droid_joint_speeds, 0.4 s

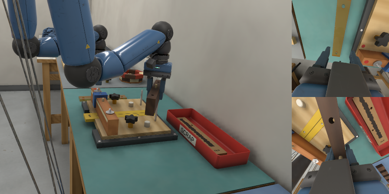R joints -12 6 109 -1 -115 -35, 450 -140 1028, 0 -1 -100, 73 -68 1, 34. L joints 7 -5 111 0 -106 -22, 395 256 973, -1 0 -100, -25 -97 0, 64. Torso joints 845. Base. Camera -86 -838 1326, 55 77 -33, 83 -55 10

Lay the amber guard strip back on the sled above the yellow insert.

[-0.40, 0.43, -0.57, 0.00, 0.13, -0.57, 0.77, 0.06, 0.00, -0.29, 0.01, 0.30, 0.00, 0.32, 0.000, 0.000, 0.000, 0.000]
